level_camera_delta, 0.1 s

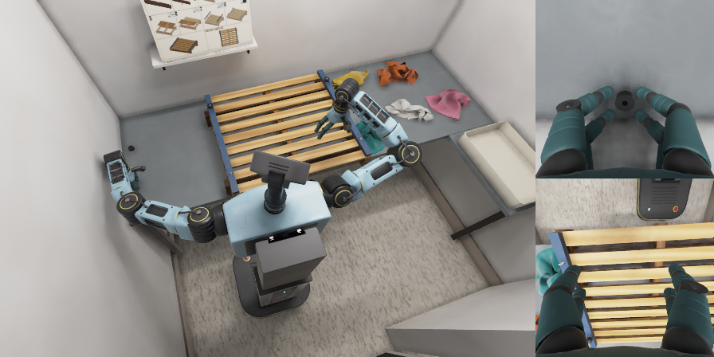R 291 930 731, 0 100 0, -96 0 -26, 112, tips 19 -66 131, 19 66 131, -19 66 131, -19 -66 131. L -634 1219 613, -5 100 -2, 31 0 -95, 28, tips 18 22 131, 19 -22 131, -19 -22 131, -19 22 132. Base. Camera 1245, 2 88 47, 100 -2 0

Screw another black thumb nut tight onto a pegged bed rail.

R500500500500500500500i500500500 L499510499500500500500i500500500m500500500r500500500 B500500500
